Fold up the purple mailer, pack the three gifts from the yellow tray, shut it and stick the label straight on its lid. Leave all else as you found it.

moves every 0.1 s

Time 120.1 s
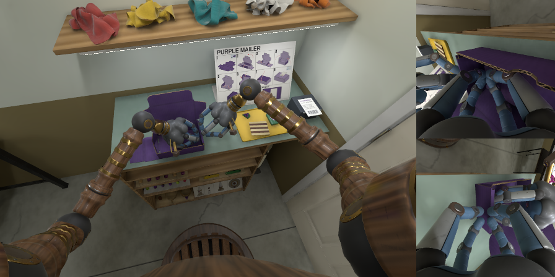C557 R499677376436575485432453557012t500483675i516500674m500514674r486500674e615639313 L487687374564574523463555425006t500514679i511500680m499488680r488502680e394660268 E493557

R498504498496500515500i506501504m500507504e495519478 Lt500497500i497499499m501504499
R499502499497500515500m500512505e492519479 Lt500496500
R497503498497500514500i509500505m500510505 L500500499t500495499m501505499r505499498
R496503497497500513500i509500504m500509504 Lt500494499i496499499
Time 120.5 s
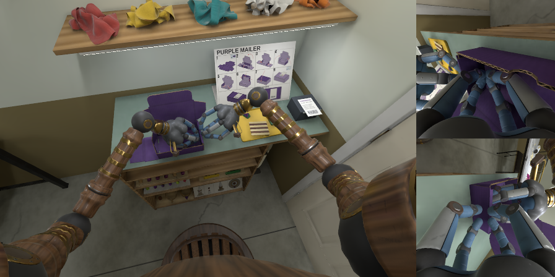C557 R498677377421559482444442560026t500475678i520500677m500521677r476500678e613647304 L486687374563574523463555425004t500513680i510500680m499489681r488501681e394660268 E493557

R495503497497500512500i509500504m501508504 Lt500488492i483499489m501518489r520499488
R495503497497500510500m501508504 Lt500477484i467499476m501534475r536499474
R496503498498500508500i506500502m500503501 Lt500468476i456500462m501545461r546499461
R498501498499500505500i500501500m500498499 L501500500t500469478i457500464m501544463
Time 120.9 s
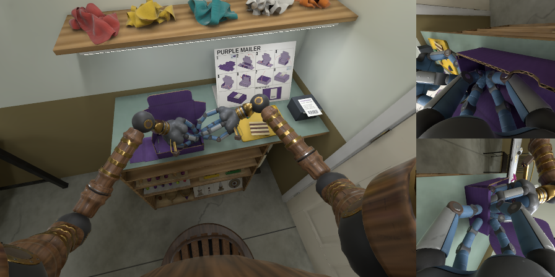C557 R497678376413546481453437562034t500475679i529500680m500529680r476500678e609652299 L487688374564574523463555425000t500510679i508500679m499491680r491501680e394660268 E493557

R497501497499500503500i497500499m500496498 L503500500
R496501497500500502500 L504500500r545499463
R495502497 L506501500
R494502496r499500501e499498505 L507501500
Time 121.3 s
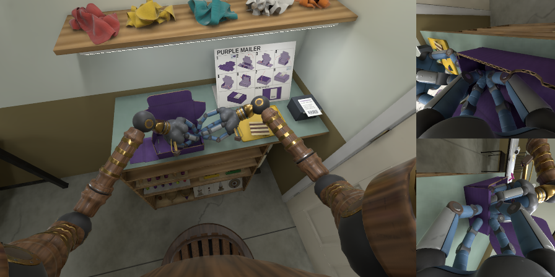C557 R497678376412544481455436562030t500475678i526500679m500525679r476500678e607654297 L487688374563574523463555425000t500511679i508501679m498492679r491502680e395660269 E493557

R492502496 L509501500t500472480i462499469m502539468r541499467
Rt500500501i499500499 L509502500t500478485i469498477m503531477r534499475
Ri498500499r499499502 Lt500484490i478497485m503522485r525499483
R491502495 Lt500490494i487497492m503513491r516500490
Rr498499502 Lt500496497i496497498m502503497r507500496
